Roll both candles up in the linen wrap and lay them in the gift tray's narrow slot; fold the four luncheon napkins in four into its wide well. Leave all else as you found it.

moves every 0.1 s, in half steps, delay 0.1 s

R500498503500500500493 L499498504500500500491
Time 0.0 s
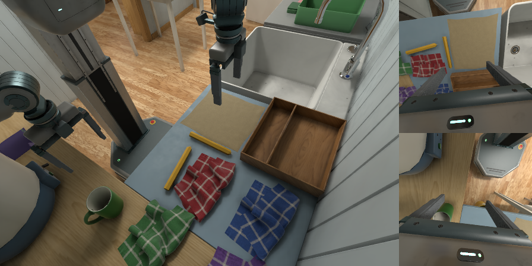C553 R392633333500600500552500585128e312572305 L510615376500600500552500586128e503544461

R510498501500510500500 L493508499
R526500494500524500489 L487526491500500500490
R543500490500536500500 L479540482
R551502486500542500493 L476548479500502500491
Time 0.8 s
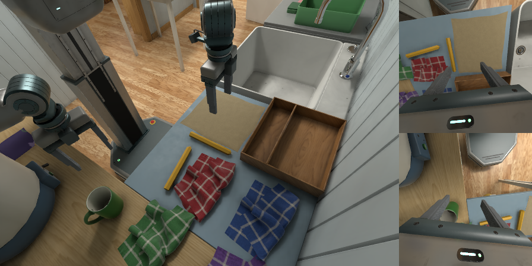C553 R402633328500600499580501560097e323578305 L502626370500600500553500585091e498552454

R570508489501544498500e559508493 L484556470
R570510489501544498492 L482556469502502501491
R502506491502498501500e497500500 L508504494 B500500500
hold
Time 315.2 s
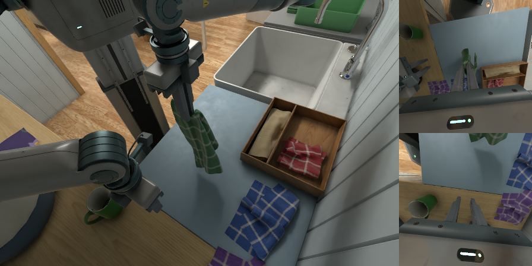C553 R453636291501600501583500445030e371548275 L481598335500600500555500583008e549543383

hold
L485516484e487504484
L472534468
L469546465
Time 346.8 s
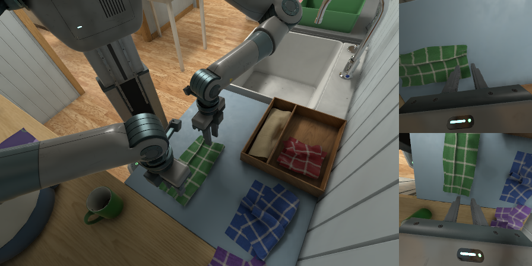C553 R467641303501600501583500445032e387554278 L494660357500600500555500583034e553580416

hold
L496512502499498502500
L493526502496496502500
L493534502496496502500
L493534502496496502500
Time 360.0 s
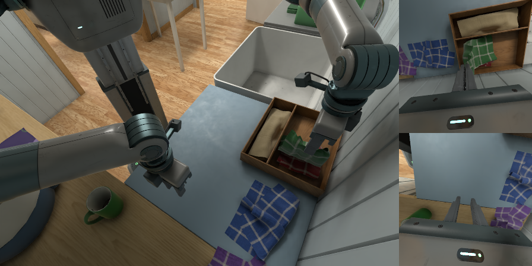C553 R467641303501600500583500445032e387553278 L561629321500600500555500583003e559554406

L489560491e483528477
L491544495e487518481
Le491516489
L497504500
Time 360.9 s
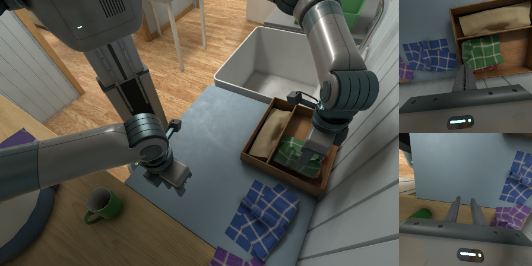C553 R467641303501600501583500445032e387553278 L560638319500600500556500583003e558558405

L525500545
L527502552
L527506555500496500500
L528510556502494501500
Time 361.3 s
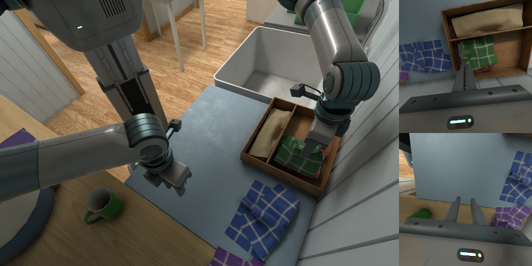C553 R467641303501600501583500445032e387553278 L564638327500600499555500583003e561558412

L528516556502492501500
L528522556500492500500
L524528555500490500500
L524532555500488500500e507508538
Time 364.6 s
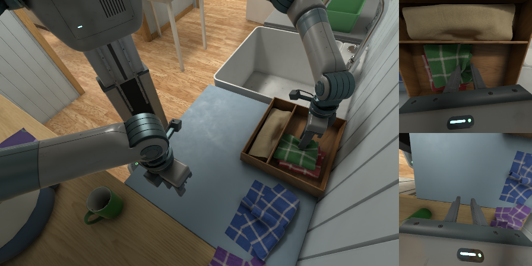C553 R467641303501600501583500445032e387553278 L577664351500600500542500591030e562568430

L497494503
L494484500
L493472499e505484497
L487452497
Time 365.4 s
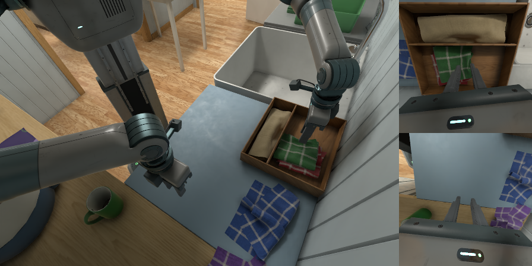C553 R467641303501600501583500445032e387553278 L573650350500600500542500591030e565561433

L486460498
hold
L497496500
hold
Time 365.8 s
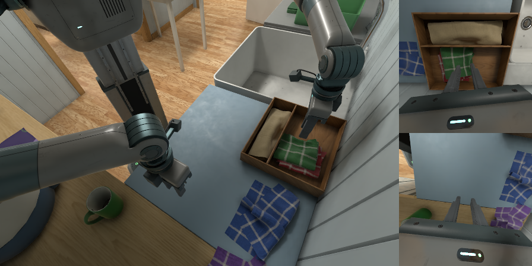C553 R467641303501600501583500445032e387553278 L572645350500600500541500591030e565559433

hold
L482492487500516500500
L466488476500532500500
L452486464498544499500
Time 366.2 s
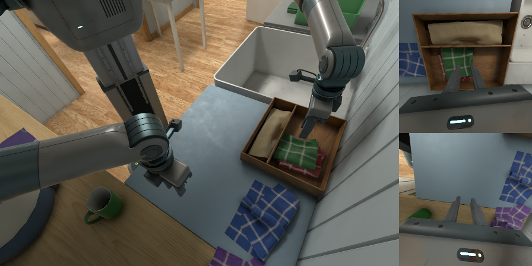C553 R467641303501600500583500445032e387553278 L570645348500600500548500588030e565559431

L449488461498548499500e494496458
L449490461500548500500
L449490461500548500500
L450492463500548500500
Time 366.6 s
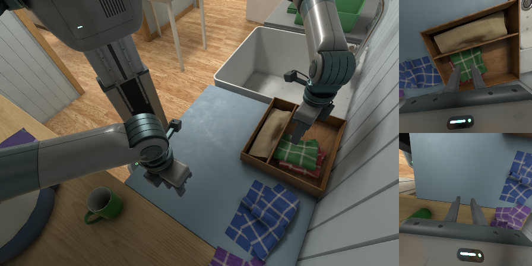C553 R467641303501600501583500445032e387553278 L562643341500600500571500571030e564558425

R500498500 L450494463500550500500
R507500495 L452496461500550500500
R520504489 L450496460500548500500
R539508476 L450498460500548500500
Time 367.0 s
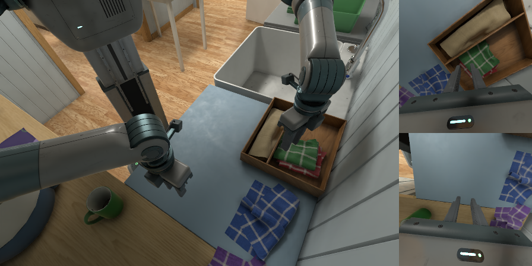C553 R468641302501600501583500445032e388553278 L554643335500600500588500548030e562559418

R560514464 L449500458500548500500
R579518454 L449504456500548500500
R591522446 L447508454500548500500e477502441
R598524442 L447510451500548500500
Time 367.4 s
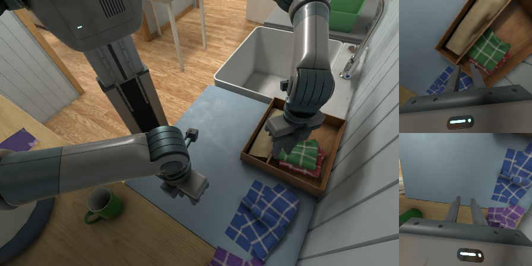C553 R480644295500600501583500445032e398555282 L545644327500600500598500521030e559560410

R599528440 L448512453500548500500
R595530442 L451514455498548499500
R587530448 L453516460498548499500
R572528456 L459516465498548499500
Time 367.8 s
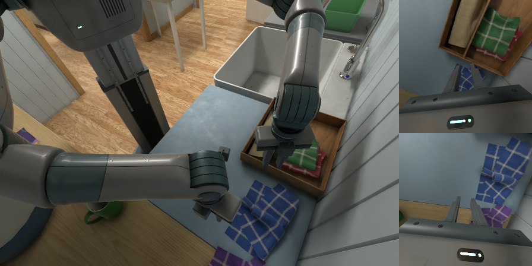C553 R497649285500600502583501445032e414558290 L537646319500600500600500493030e555561401

R556526466 L467518471500548500500
R538526477 L474522475500544500500
R525526487 L479528479500540500500
R515526492 L483534483500536500500
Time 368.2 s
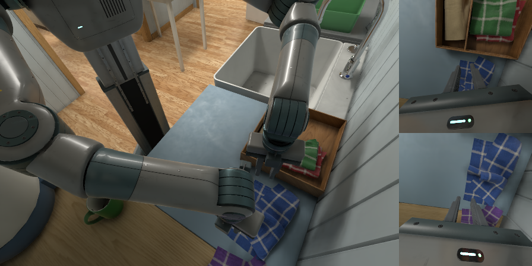C553 R505654280500600501583501445032e425561298 L533650314500600500594500467030e551563395

R510526495497500500497 L485538487498534499500
R504528495497500500497 L488544490498532499500
R503528500 L492546493498530499500
R500518500 L494534498500522500500
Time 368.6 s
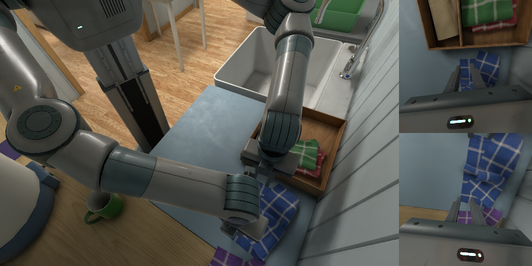C553 R507659279500600500583500445029e429564302 L531658312500600500586500449030e548566393

hold
hold
R496498502
hold
hold
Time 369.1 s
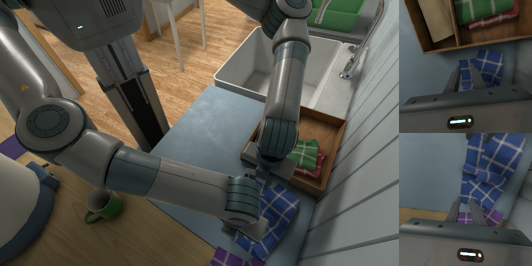C553 R507661279500600500583500445029e430565303 L531660312500600500583500445030e548567392

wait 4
R493496502
hold
hold
L497498500
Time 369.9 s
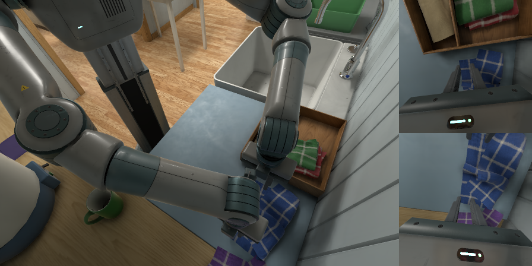C553 R507661279500600500583500445029e429565303 L531660312500600500583500445030e548567392

R496496502
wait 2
R496508499 L499508502
R495520496 L499520502e491506489
R497528497 L499528502
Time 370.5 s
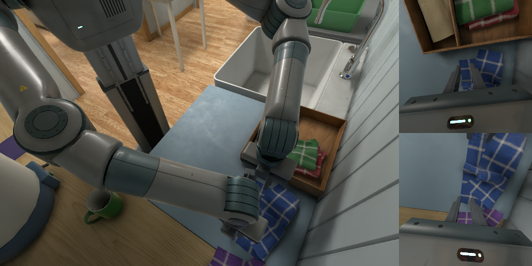C553 R507661278500600500583500445029e430566304 L531661312500600500583500445030e547568392

R496528499 L499530502
R496526499 L499526502
R496522502 L497524503
R496514502 L496514502
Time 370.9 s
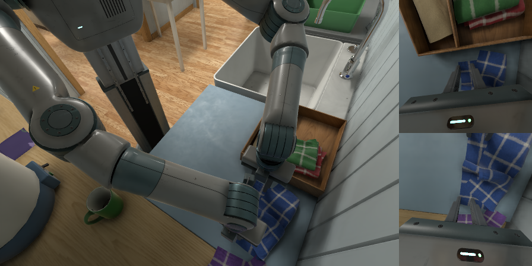C553 R507667278500600500583500445029e432569308 L531666312500600500583500445030e546570391

hold
L497500500
hold
hold
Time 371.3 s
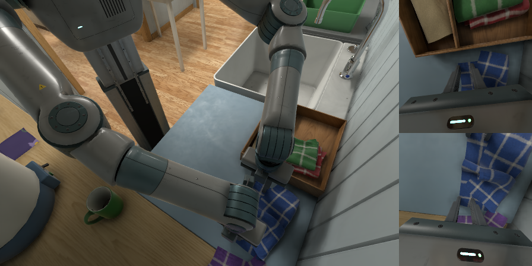C553 R507668278500600500583500445029e433569309 L531668312500600500583500445030e545570391

R495502503500500500496 L497500500500500500494
hold
hold
hold
R495502503501500498495 L499500502500500500496
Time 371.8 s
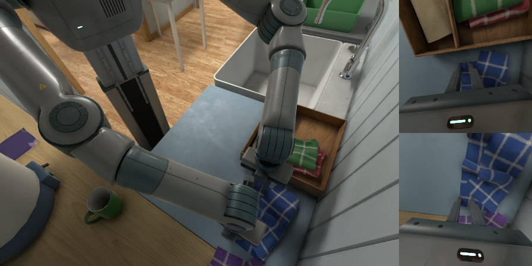C553 R507668278500600500583500445025e433569309 L531668312500600500583500445024e545570391

hold
hold
hold
R495502503500500500495 L499500502501500498495
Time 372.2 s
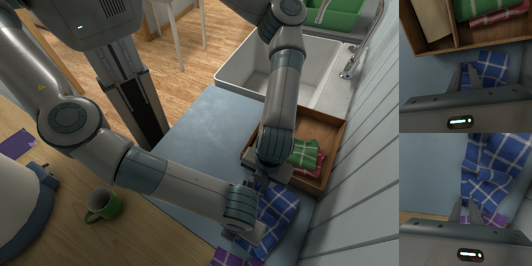C553 R507668278501600500583500445020e433569308 L531668312500600500583500445020e545570391

hold
R493502502500500500496 L499500502500500500496
L499500502500500500500
R493502502500500500496 L497500503500500500497
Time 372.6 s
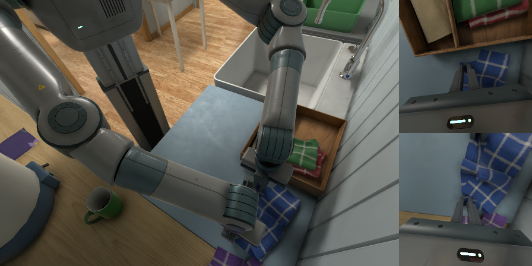C553 R507668278501600500583500445012e433569308 L531668312500600500583500445012e545570391

hold
hold
hold
R495502503500502500497 L499500502500500500497
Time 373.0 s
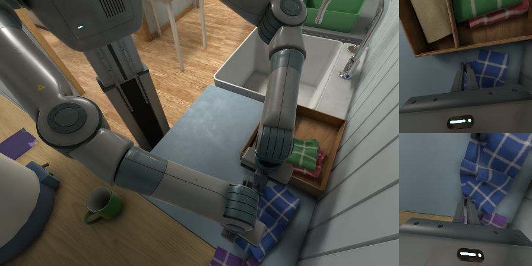C553 R507668278501600500584500445008e433569308 L531668312500600500583500445008e545570391

hold
R495502503500500500497
hold
hold
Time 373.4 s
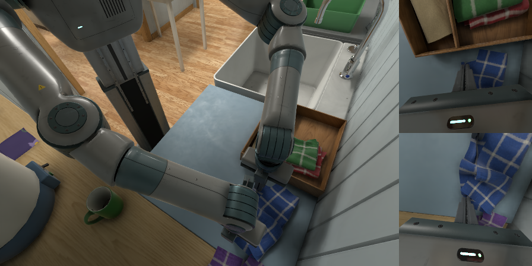C553 R507668278501600500583500445001e433569308 L531668312500600499583500445002e545571391

R495502503500500500504
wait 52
R479490509 L487488512
R466478515 L473476525
R450464521 L463462534
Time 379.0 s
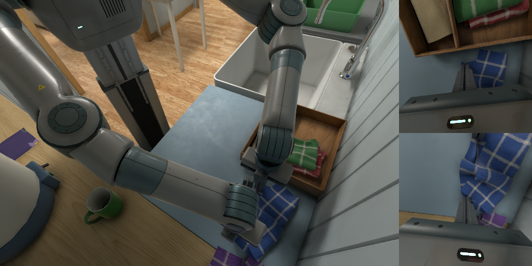C553 R506667278500600500583500445002e429568304 L530667313500600500583500445002e547570393

R444452525 L455454537
R440446527 L453448542
R440444530 L452446543
R440440530 L452442546
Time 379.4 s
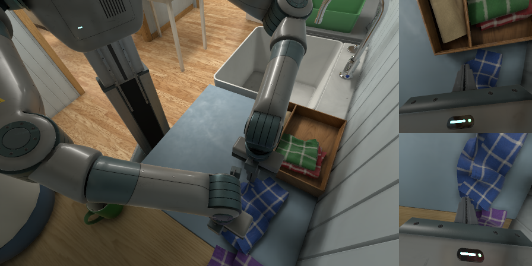C553 R497660282501600499583499445002e415563292 L523660319500600499583499445002e551567397

R439436531 L448436548
R434428533 L446428551e519468514
R433420535 L441422553
R429416536 L442418555
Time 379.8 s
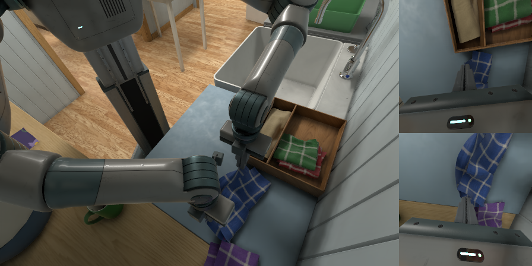C553 R487649287501600500583499445002e403557284 L515649327501600499583499445002e555562401

R429414536 L439416558
R426416539 L439418558
R428420541 L438422560
R427426542 L436428559
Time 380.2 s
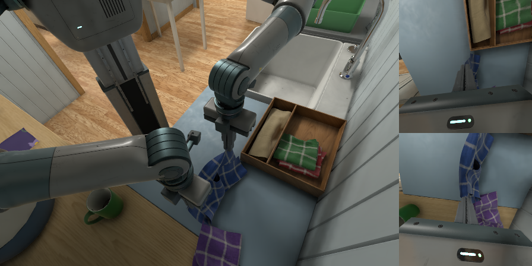C553 R475635293501600500583499445002e391549278 L505635337501600499583499445002e557557403

R427432545 L435432560
R428434549 L434436562e500474487
R427436554 L432438563
R429440558 L434440564
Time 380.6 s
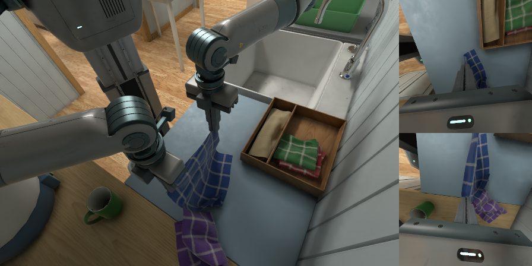C553 R463624301501600500583499445002e382543275 L494624346501600499583499445002e558553402

R428442559 L433444566
R428446565e462470491 L431446567
R427446566e468468494 L428448568
R427448569e473468495 L428450568
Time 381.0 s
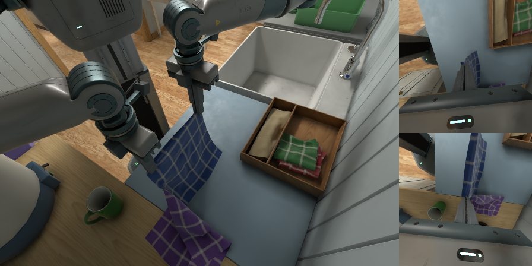C553 R452614311501600500583499445002e374538274 L483614357500600499583499445002e556550397

R431454567 L433454566
R451468548 L451468548
R472484526 L474484527
hold
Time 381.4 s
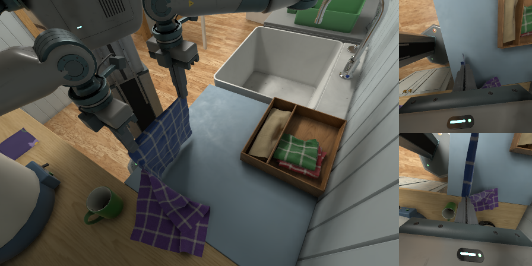C553 R441608321501600500583499445002e371534273 L473607367500600499583499445002e553548390

R500498503
hold
hold
hold
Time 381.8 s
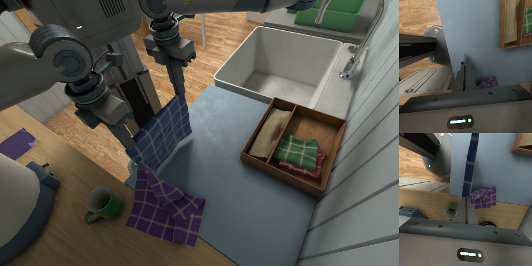C553 R441607321500600500583500445002e371534273 L472607367500600500583500445002e553548390

hold
R500500503 L499498504
hold
hold
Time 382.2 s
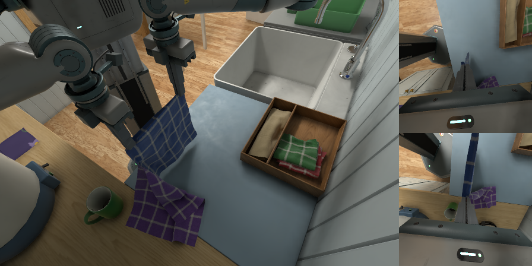C553 R441607321501600500583500445002e371534273 L472607368500600500583500445002e553548390

hold
hold
hold
hold
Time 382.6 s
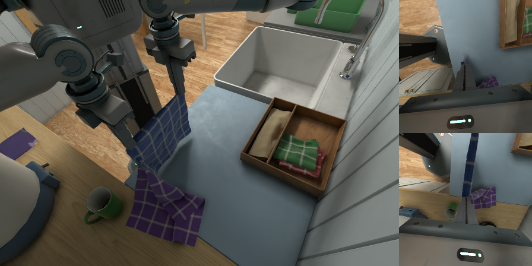C553 R441608321501600500583500445002e372534273 L472607368500600500583500445002e553548390

hold
hold
hold
hold
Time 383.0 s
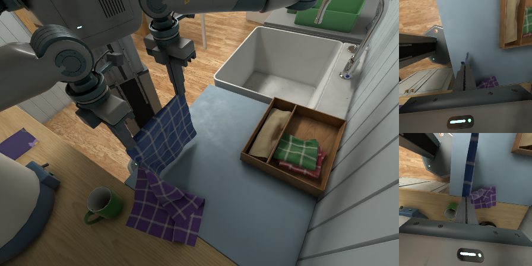C553 R441608321501600500583500445002e372534273 L472607368500600500583500445002e553548390

hold
hold
hold
hold
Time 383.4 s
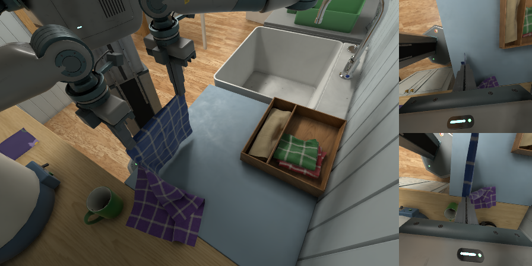C553 R441608321501600500583500445002e372534273 L472607368500600500583500445002e553548390

hold
hold
hold
hold
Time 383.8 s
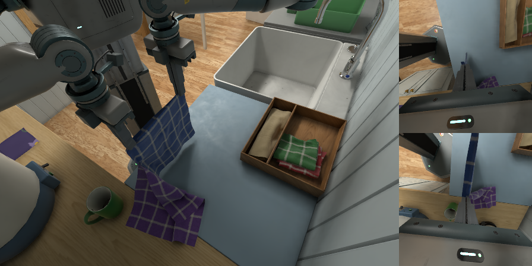C553 R441608321501600500583500445002e371534273 L472607368500600500583500445002e553548390

hold
hold
hold
hold
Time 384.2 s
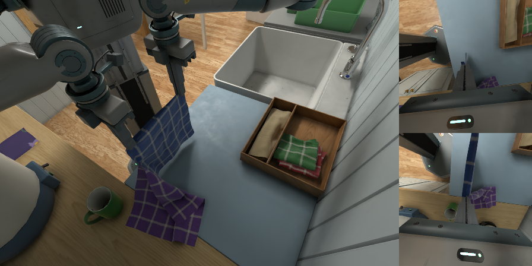C553 R441608321501600500583500445002e371534273 L472607368500600500583500445002e553548390

hold
hold
hold
hold
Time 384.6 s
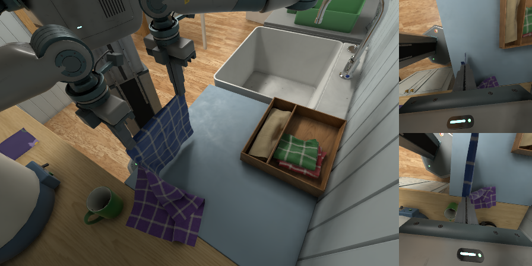C553 R441608321501600500583500445002e371534273 L472607368500600500583500445002e553548390

hold
hold
hold
R511498520502500504500 L511500520505500507500
R523498538505500507500 L523500538508500512500
